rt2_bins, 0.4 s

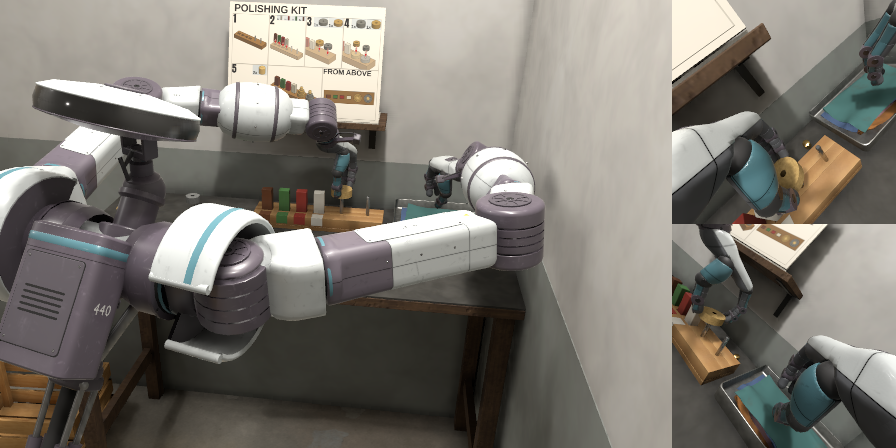R 972 -331 923, 32 20 -92, 72 58 38, 25, tips 21 35 153, 30 80 155, 5 81 154. L 929 -74 922, 0 0 -100, -100 0 0, 49, tips 22 -20 153, 30 -90 155, 6 -90 155. Base. Camera -619 -655 1582, 84 33 -43, 37 -93 3

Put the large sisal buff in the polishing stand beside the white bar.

0 128 128 128 128 128 128 202 128 128 128 128 128 128 128 128 128 128 128 120 128 128 128 181 128 128 128 128 128 128 128 128 128 128 128 128
